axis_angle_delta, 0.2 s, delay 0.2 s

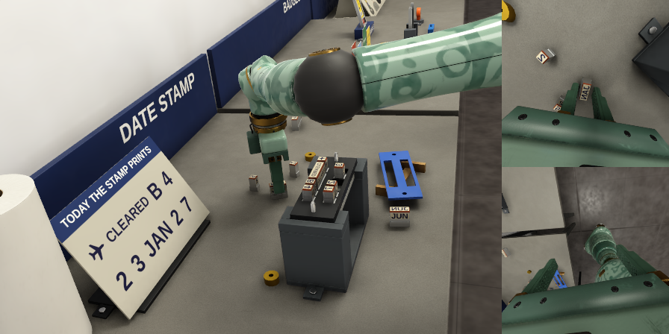R 388 -181 363, 0 -1 -100, -71 -71 1, 110. L 479 438 34, 0 0 -100, -88 48 0, 26. Base. Camera -256 892 535, 78 -42 -47, -54 -83 -14

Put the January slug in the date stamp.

right position: 0.0 0.0 0.0
left position: 0.0 0.0 0.0; rotation: -0.11 0.16 0.98 0.2; gripper: 0.7
base: 0.0 0.0 0.0
